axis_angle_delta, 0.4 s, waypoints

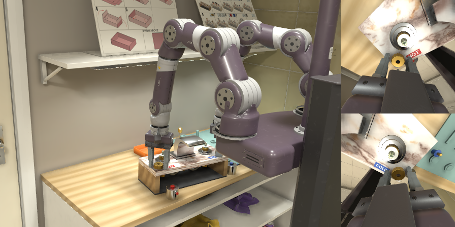R 364 -55 107, 0 -1 -100, 66 -75 0, 47. L 383 233 108, -1 0 -100, -75 -66 1, 47. Base. Camera -652 937 686, 78 -56 -29, -58 -82 4

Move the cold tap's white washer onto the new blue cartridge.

right position: 0.0 0.1 1.0; rotation: 0.15 0.92 0.37 0.4
left position: 0.0 0.0 1.0; rotation: 0.15 -0.86 0.49 0.4
base: 0.1 0.0 0.0
